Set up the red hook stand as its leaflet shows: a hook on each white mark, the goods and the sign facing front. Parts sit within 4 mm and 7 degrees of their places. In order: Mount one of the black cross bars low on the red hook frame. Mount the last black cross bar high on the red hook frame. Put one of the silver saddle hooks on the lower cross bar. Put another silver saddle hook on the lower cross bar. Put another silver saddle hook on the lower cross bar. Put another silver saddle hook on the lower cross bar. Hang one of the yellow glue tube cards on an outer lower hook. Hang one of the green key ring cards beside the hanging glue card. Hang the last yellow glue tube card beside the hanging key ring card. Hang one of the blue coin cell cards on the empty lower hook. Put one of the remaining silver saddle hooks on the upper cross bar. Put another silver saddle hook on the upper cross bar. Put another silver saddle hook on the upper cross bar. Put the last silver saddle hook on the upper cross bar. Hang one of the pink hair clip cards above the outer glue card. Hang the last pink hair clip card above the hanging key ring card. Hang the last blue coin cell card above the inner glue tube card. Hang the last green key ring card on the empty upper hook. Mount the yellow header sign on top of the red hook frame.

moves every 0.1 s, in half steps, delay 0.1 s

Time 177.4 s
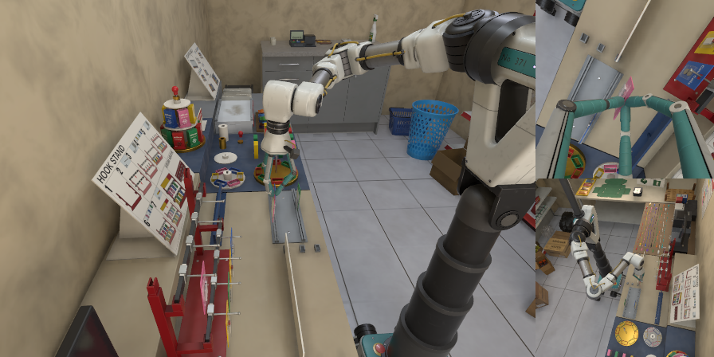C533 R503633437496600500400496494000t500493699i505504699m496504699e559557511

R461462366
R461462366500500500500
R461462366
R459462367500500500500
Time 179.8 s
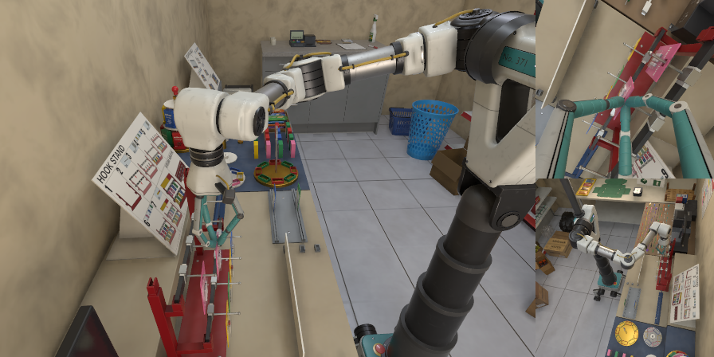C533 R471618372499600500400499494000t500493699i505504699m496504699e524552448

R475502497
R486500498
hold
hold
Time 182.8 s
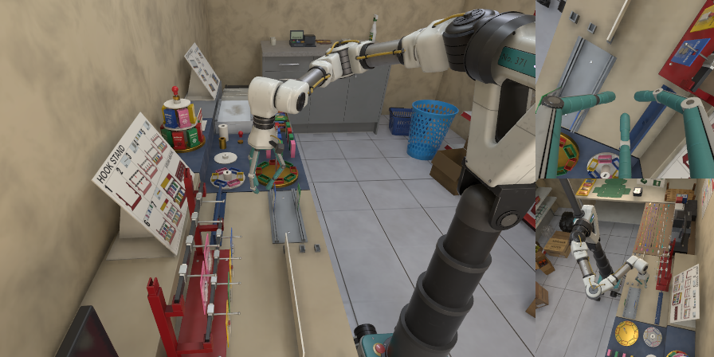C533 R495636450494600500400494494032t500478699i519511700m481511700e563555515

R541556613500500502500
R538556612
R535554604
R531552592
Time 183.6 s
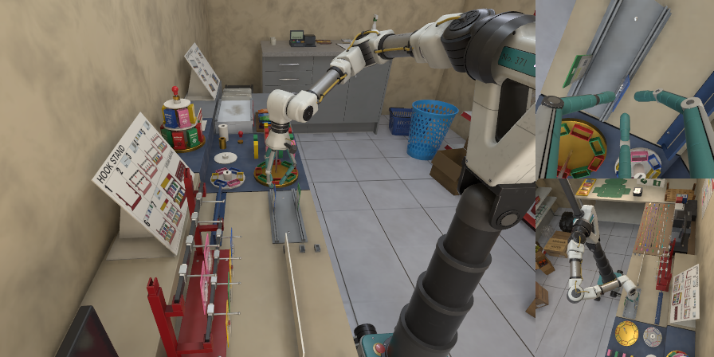C533 R506655484494600499400494494032t500478699i519511700m481511700e584549528

R502502498
hold
hold
R502510498t500504501i495497500m505497500
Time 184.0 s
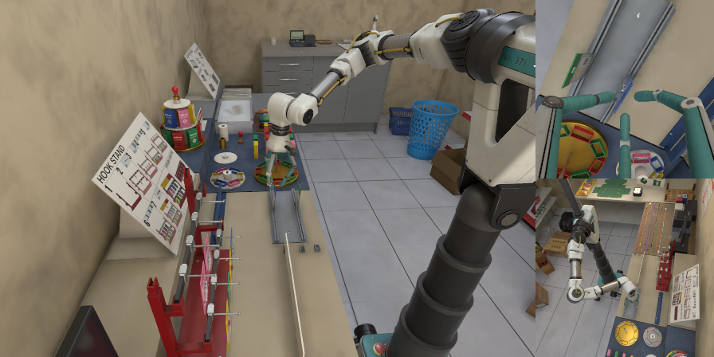C533 R506657485493600500400493494032t500478699i519511700m481511700e585550528

R502520498
R502524498t500505500i495497500m505497500
R502518498500500502500t500507500i495497500m505497500
R501510496i495497500m505497500
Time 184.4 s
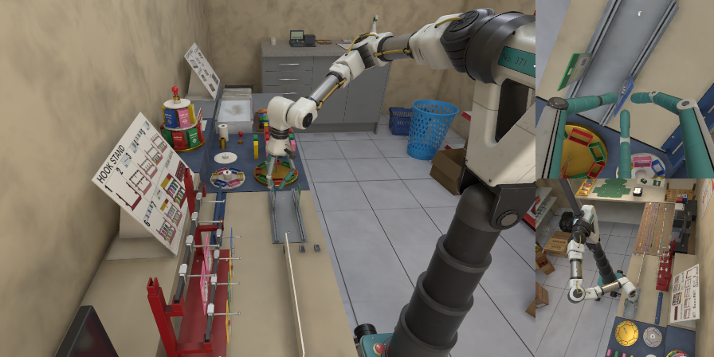C533 R506661485494600500400494494020t500483700i514508700m486508700e584551527

Rt500506500i495497500m505497500
R502498498t500506500i495497500m505497500
Rt500506500i495497500m505497500
Rt500506500i495497500m505497500
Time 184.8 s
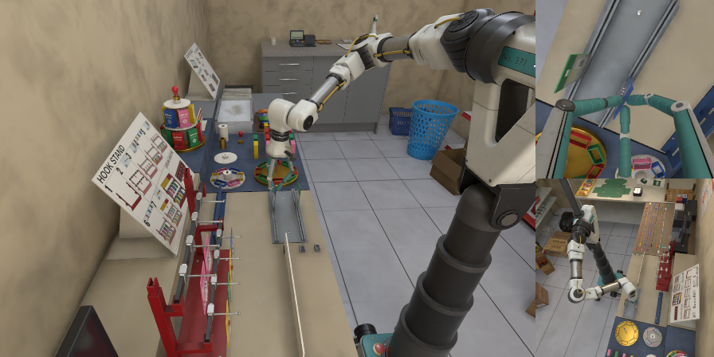C533 R506662484493600500400493494005t500491700i508505700m493505700e584552527

Rt500503499i498498499m502498499
Rt500507497i494495496m507495496
Rt500510495i489492494m512492494
Rt500512495i487491494m513491494
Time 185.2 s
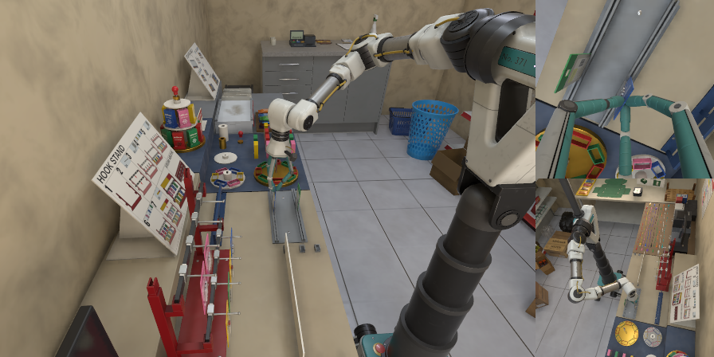C533 R506662485493600500400493494002t500493700i506504700m495504700e584552527

Rm513491494
Ri487492494
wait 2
R502494498
R504480497
R505462495
R503448477
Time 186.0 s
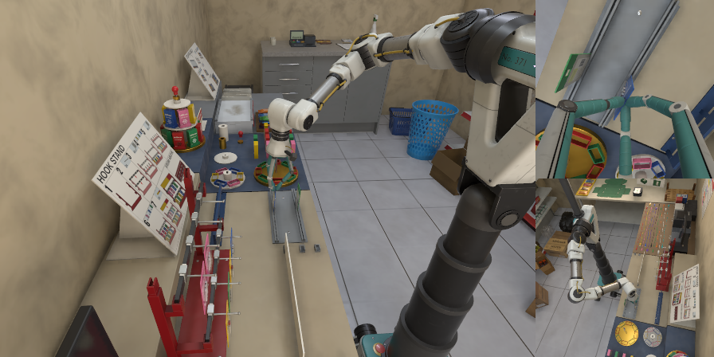C533 R506661485493600500400493494000t500494699i505504699m496504699e584552527

R497444454
R489442423502500498500e466502487
R480442400
R475442384
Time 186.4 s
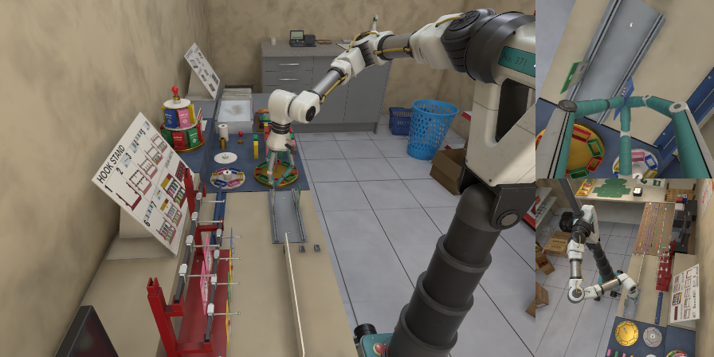C533 R506653480492600500400492494000t500494699i505504699m496504699e583550527

R474446378500500498500
R472448377499500496500
R468448377
R466452376499500496500e414516436
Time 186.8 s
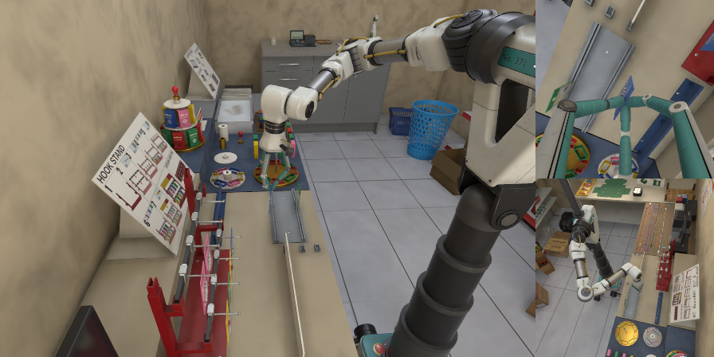C533 R501643460494600500400494494000t500494699i505504699m496504699e570555520

R462452378
R462454376500500498500
R460456376500500498500
R460456378
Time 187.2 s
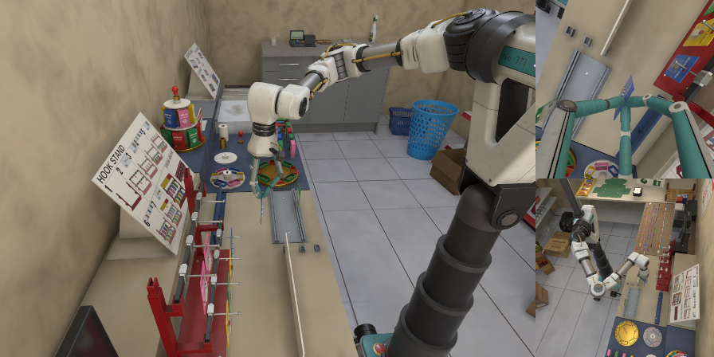C533 R494634436496600500400496494000t500494699i505504699m496504699e554558507

R460454378500500498500
R461454380e428492405
R461452380e431486401
R461452386500500500500e440482404
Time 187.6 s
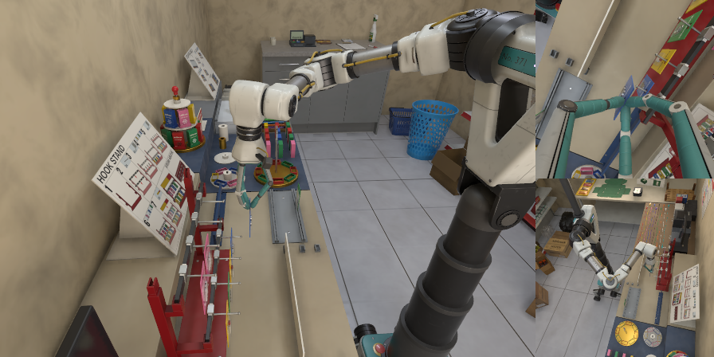C533 R487627414498600500400498494000t500494699i505504699m496504699e540559490

R463454396e448482406
R465466422
R467478450500500500500
R477488477
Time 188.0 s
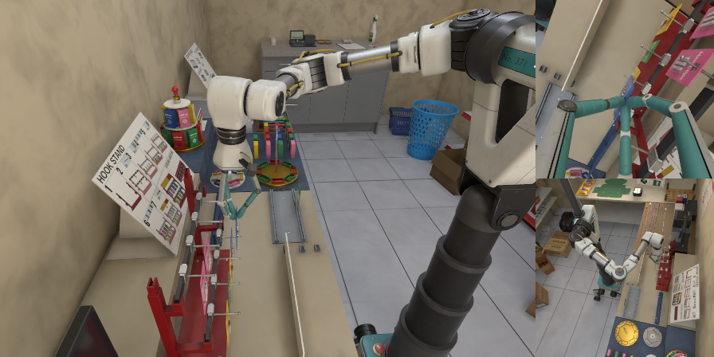C533 R479619395498600500400498494000t500494699i505504699m496504699e530555472

R489494492
hold
hold
hold
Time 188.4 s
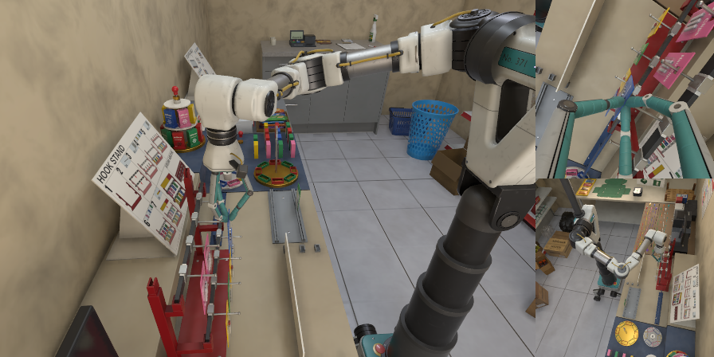C533 R476618393499600500400499494000t500494699i505504699m496504699e528554469

R492498497
R481498497
R473498496
R469498494
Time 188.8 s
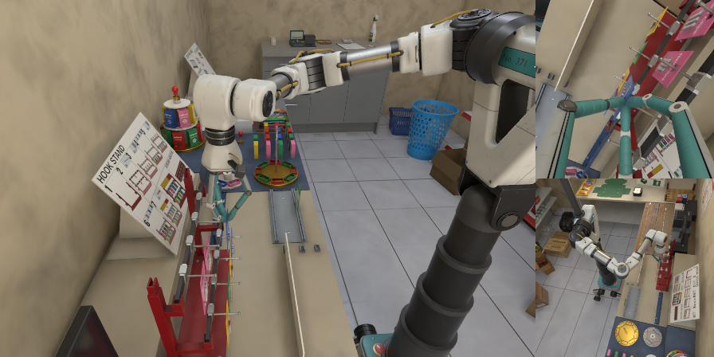C533 R474618393498600500400498494000t500494699i505504699m496504699e528554468

R467498495
R465500497
R469500496
R475500495
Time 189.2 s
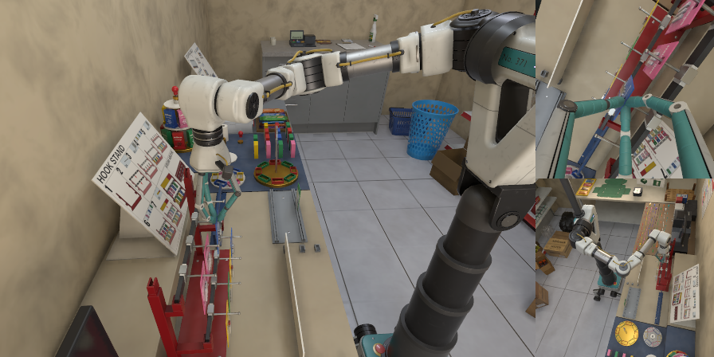C533 R468618392499600500400499494000t500494699i505504699m496504699e527553464

R485500496
hold
hold
hold
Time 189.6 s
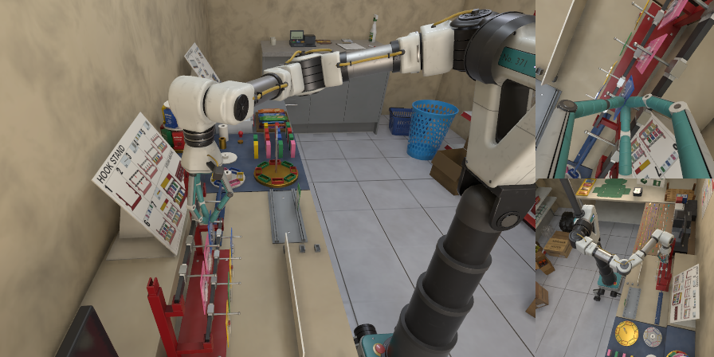C533 R465619392498600500400498494000t500494699i505504699m496504699e526553461

R502498498t500508497i491494496m510493496
Rt500503499i497498499m503498499
Rt500499500i501500500m499500500
R504494499t500499500i501501500m499501500
R506480499t500498500i502501500m498500500
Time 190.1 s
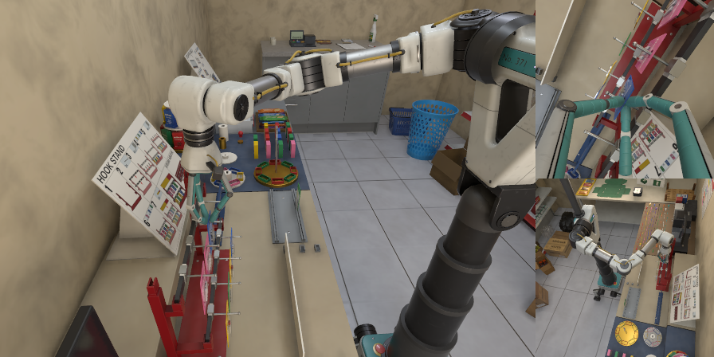C533 R464619392498600500400498494002t500493699i505505699m495505700e526553461

R510466503t500498500i502501500m498501500
R523464521t500494500i505502500m494503500
R541474545t500489500i510504500m490505500e517494560
R559490572t500489500i511505500m489505500e531500590
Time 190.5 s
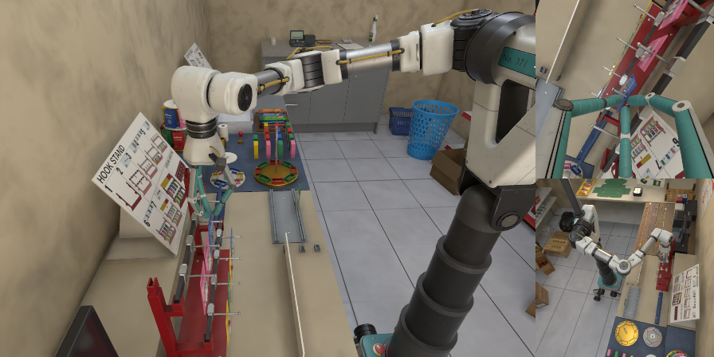C533 R467614394498600500400498494012t500487699i510507699m490507700e526551463

R571504589t500493500
R577516598500500500500
R577522600
R575526598500500500500
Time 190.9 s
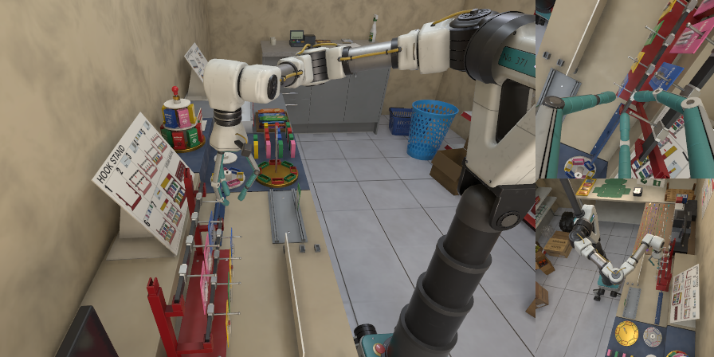C533 R478615410497600500400497494031t500478700i519511699m481511700e533552481

R573532599500500502500
R571540597
R571544597
R568548595e587496586
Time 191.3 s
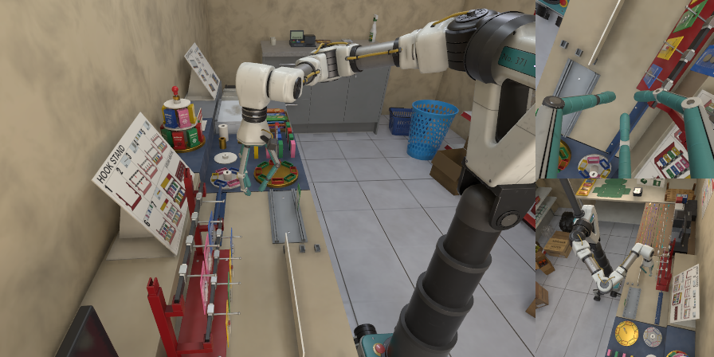C533 R491622428496600499400496494031t500478700i519511699m481511700e546555500

R566550596500500500500e591488582
R566552594500500502500
R566552594
R566552594
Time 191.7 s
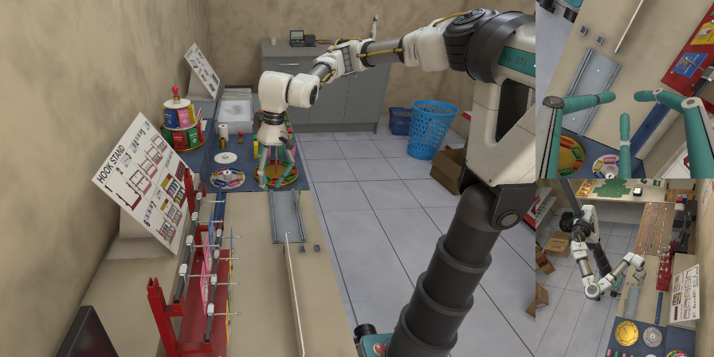C533 R502631446495600499400495494031t500478700i519511699m481511700e562554515

R566552596502500502500
R566552596
R566552596500500502500
R566550596
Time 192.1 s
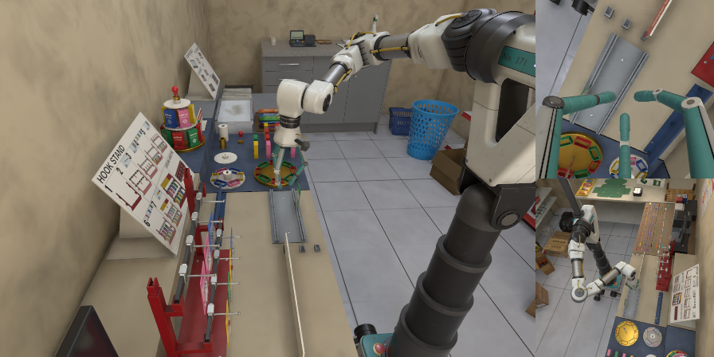C533 R514641463494600500400494494031t500478700i519511699m481511700e579550526

R566550594
R563550586500500502500
R556548577
R540544553
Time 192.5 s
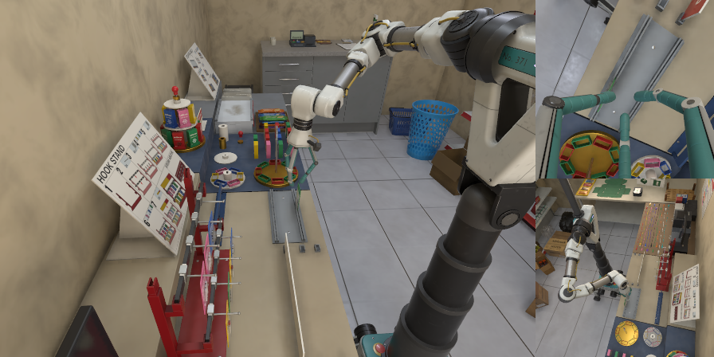C533 R525650480493600500400493494031t500478700i519511699m481511700e594543532

R522536529
R509524509
R504512501
hold
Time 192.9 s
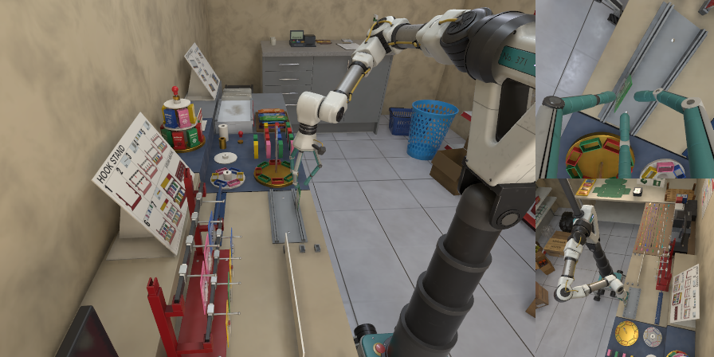C533 R528657486493600500400493494031t500478700i519511699m481511700e599540534

hold
R502498498
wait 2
R502508498t500505500i496498500m505497500
R501520496
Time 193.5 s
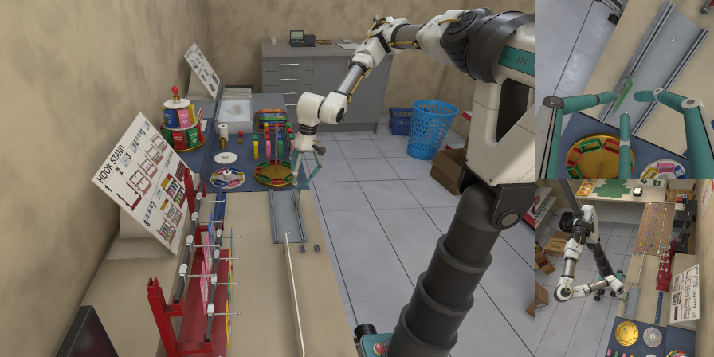C533 R529657486493600500400493494031t500478700i519511699m481511700e599541533

R501524496t500505500i496498500m505497500
R500518498t500505500i496497500m505497500
R500508498t500505500i496497500m505497500
R502502498t500505500i496497500m505497500
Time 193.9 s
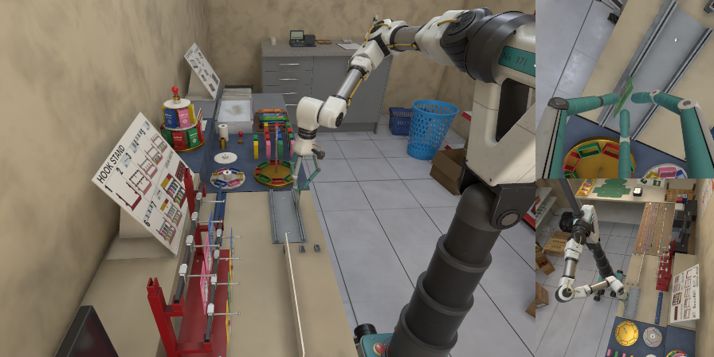C533 R528661486493600500400493494019t500485700i514509699m487508700e597543533

Rt500505500i496498500m505497500
Rt500505500i496498500m505497500
Rt500505500i496498500m505497500
Rt500501500i496498500m505497500
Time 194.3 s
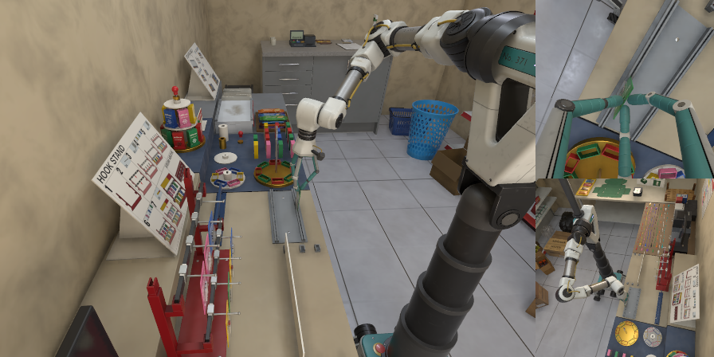C533 R528662486493600500400493494006t500491700i509505699m493504700e597543533

Ri496497500m504497499
Rt500499499i496497500
Rt500502499i499499499
Rt500507498i494497497m508495497
